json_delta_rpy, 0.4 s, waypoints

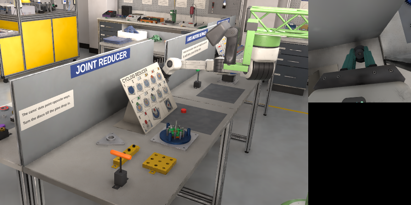R 944 -444 909, 57 -10 -82, -18 -98 0, 28. Base. Camera 364 1418 1570, 27 -89 -36, -95 -31 4

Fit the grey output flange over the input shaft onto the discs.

{"arm": {"position": {"x": -3.2, "y": 1.0, "z": 16.5}, "rotation": {"roll": -0.3, "pitch": -0.1, "yaw": 0.7}, "grip": 0.00}, "base": {"forward": 0.4, "left": -0.2, "turn_left": 0.0}}
